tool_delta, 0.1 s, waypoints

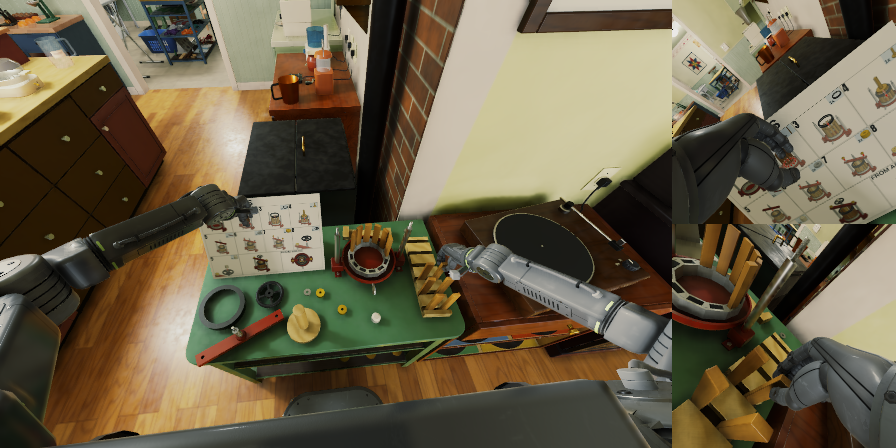R 334 671 368, 0 100 -1, -19 1 98, 7, tips 13 28 105, 21 48 106, 5 48 106, -9 34 56, -18 32 50. L -264 560 459, 5 100 2, 16 1 -99, 20, tips 12 -23 105, 20 -55 106, 5 -56 105, -8 -33 56, -18 -33 50. Base. Head -6 52. Camera 788, 0 78 62, 100 0 0

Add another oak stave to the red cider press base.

R500500496499499500493t500506498i499497498m500498498r500500499l501500499 L500500500499501500501t500501500i500501500m500500500l500500500 B500500500 E502500
